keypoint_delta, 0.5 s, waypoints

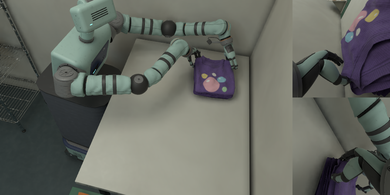R 268 946 988, 39 91 -16, 52 -8 85, 44, tips 13 12 105, 18 68 106, 3 69 106. L 454 937 959, 32 95 -3, -23 11 97, 47, tips 13 -11 104, 18 -69 105, 4 -71 105. Base. Camera 1018, 0 79 62, 100 0 0

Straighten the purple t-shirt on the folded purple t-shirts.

R507496500505500512487503501t500504500i500494500m500495500 L494500510512496480492499503t500495500i500508500m500509500 B500500500
